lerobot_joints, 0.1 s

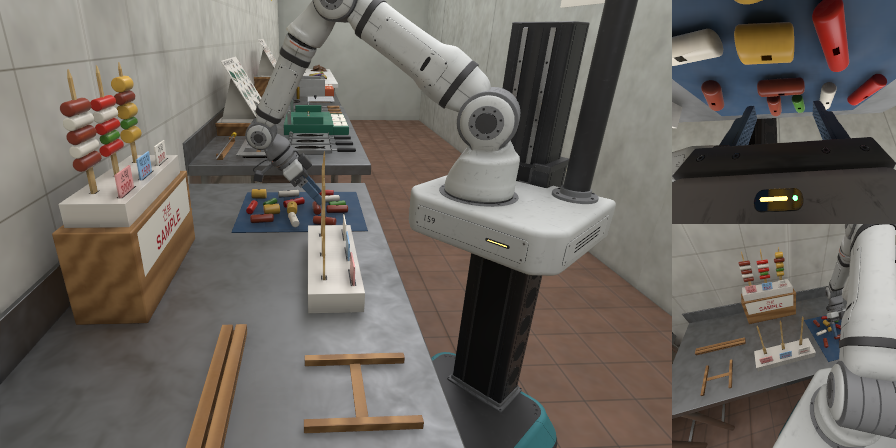R joints 66 50 101 -21 66 -16, 166 -413 48, -52 37 -77, -57 -82 0, 73. Torso joints 532. Base. Camera 908 454 451, -63 -67 -39, -73 68 1
{"j1.pos": 65.8, "j2.pos": 50.1, "j3.pos": 101.1, "j4.pos": -21.1, "j5.pos": 65.8, "j6.pos": -15.7, "grip.pos": 66, "t1.pos": 531.7, "forward.pos": 0.0, "left.pos": 0.0, "turn_left.pos": 0.0}

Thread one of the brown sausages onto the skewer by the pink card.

{"j1.pos": 65.8, "j2.pos": 50.3, "j3.pos": 101.2, "j4.pos": -21.2, "j5.pos": 65.4, "j6.pos": -15.7, "grip.pos": 66, "t1.pos": 531.7, "forward.pos": -0.1, "left.pos": 0.0, "turn_left.pos": 0.0}
